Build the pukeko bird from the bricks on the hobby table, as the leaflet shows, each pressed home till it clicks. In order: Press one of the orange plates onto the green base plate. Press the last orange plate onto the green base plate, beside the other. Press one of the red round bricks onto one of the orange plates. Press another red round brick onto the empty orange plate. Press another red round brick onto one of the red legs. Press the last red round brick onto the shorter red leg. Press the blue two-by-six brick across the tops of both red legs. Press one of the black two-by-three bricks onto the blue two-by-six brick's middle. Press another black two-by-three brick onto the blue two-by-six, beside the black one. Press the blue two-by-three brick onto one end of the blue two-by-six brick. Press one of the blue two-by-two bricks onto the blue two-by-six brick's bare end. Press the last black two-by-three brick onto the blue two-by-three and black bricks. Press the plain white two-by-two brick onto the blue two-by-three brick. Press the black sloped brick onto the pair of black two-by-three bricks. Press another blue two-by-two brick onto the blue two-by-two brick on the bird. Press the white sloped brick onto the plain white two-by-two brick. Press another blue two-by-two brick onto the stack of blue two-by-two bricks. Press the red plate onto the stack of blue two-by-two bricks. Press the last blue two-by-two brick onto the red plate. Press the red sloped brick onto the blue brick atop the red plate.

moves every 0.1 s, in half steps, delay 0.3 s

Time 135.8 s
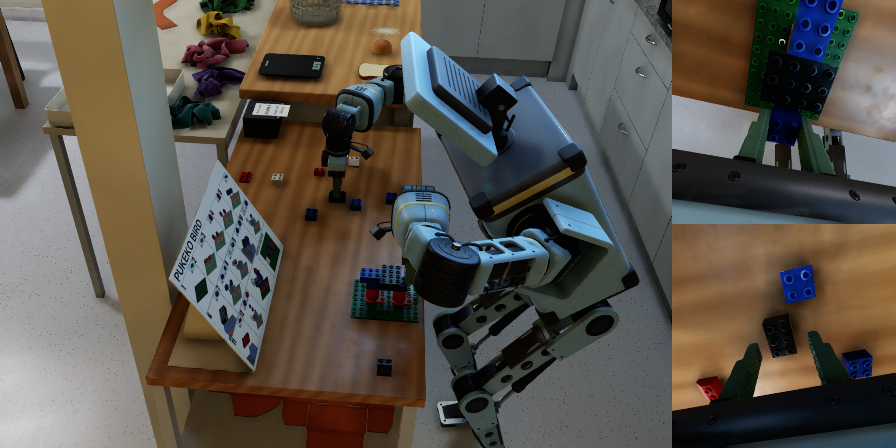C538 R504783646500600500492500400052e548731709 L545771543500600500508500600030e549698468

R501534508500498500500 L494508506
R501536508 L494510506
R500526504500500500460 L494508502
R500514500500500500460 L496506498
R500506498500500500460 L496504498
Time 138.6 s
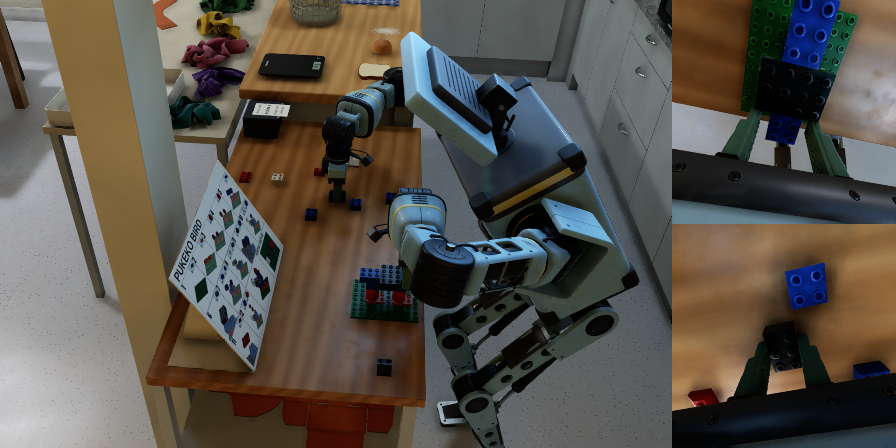C538 R504789647500600500493500400030e549733709 L543773544500600500509500600049e548699469

R520452403 L496438468500540500500
R521460394500502500500 L493452450500548500503
R523466392e429484422 L490472435500550498500
R523470392e435478420 L487494427498550498500
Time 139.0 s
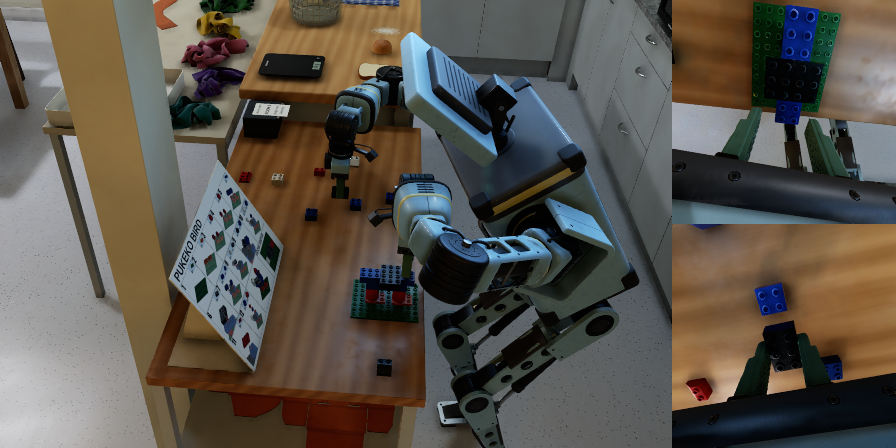C538 R507777632500600500493500400030e539730702 L543760540499600500528500596049e554694464

R523472390 L487508425498550500500
R523476390 L489518427500550500500
R523478390 L489524427500550500500
R521478390 L489528429500550500500
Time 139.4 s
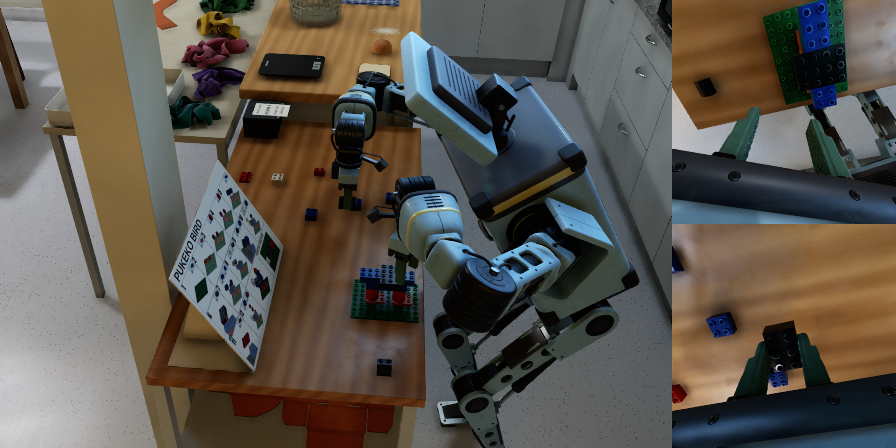C538 R512770609500600501492501400030e524726684 L541757525500600500561500579052e564700452

R523480390e465480394 L489530431500550500500e554534462
R525482390e475476391 L488532433500550500500
R523484390498502500500 L488534433498550500500
R523486388 L490538433498550500500
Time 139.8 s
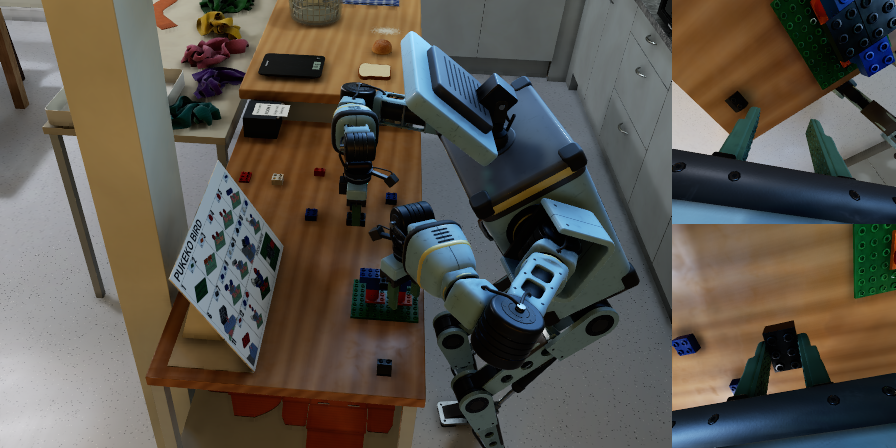C538 R517766588501600501492501400030e516724667 L539762511500600501583500556052e572708444

R523488390 L490540433500550500500
R523490394 L490538437500550502500
R520494403e512486405 L490536445500550502500
R515504429 L491528456500546500500
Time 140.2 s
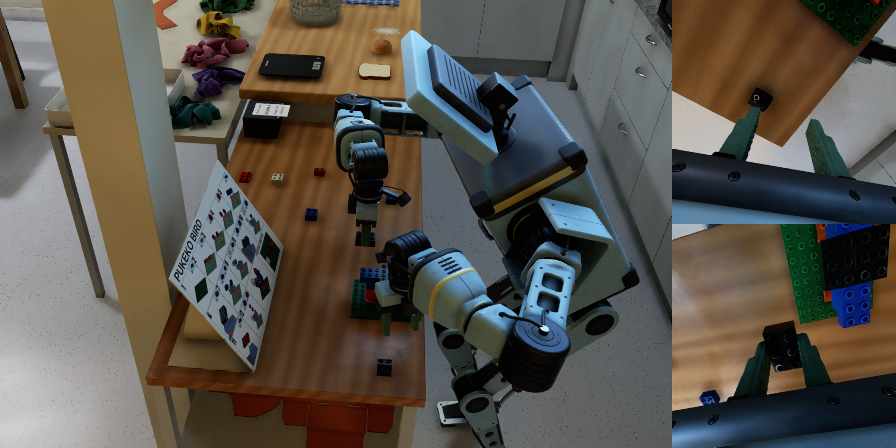C538 R522762562501600501491501400030e512720636 L536771495500600500598500517052e586716436

R508516465 L494518470500538500500
R501518490 L497508484498526500500
L500504496498512500500
hold
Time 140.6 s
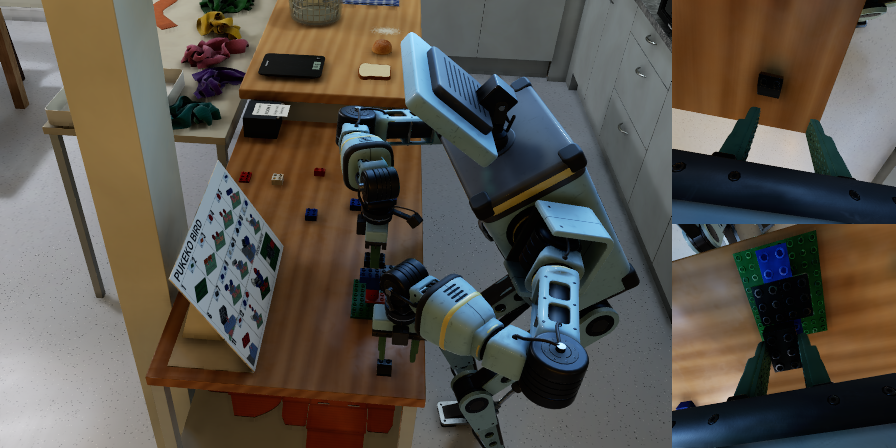C538 R526762546501600500491501400030e514718622 L535777485500600501599500487052e592721434

hold
L500500500
R502504500
R506510496
R508512495
